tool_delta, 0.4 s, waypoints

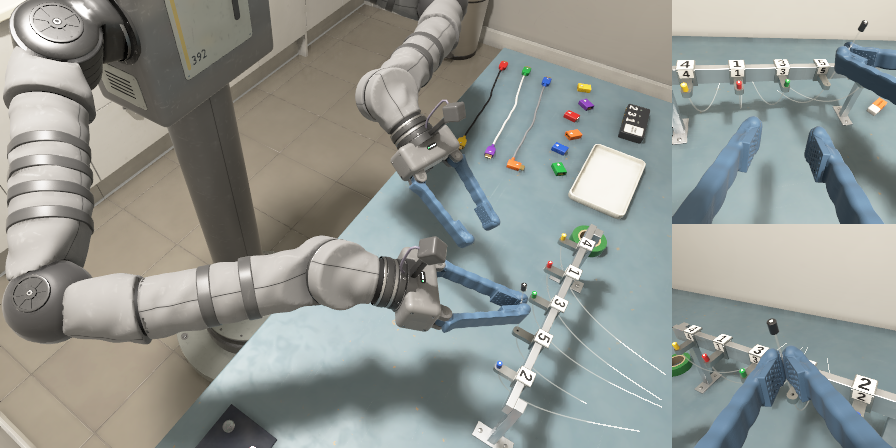R 237 564 317, 97 24 -6, -5 -8 -100, 0. L 214 580 463, 54 44 -72, -80 0 -60, 40. Camera 750, 0 78 63, 100 0 0

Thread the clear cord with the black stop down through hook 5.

R473501514500500500500 L500500500
